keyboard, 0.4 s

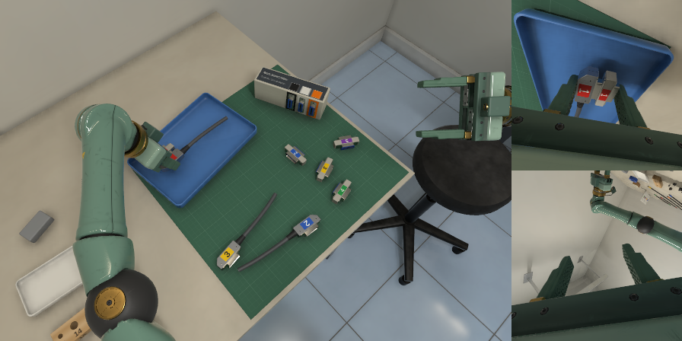R 277 483 365, -100 -5 -7, 2 59 -81, 72. L -221 678 389, 22 94 25, -77 1 64, 52. Camera 1526, -2 89 46, 100 2 0

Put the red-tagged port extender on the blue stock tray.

L> f1 x40
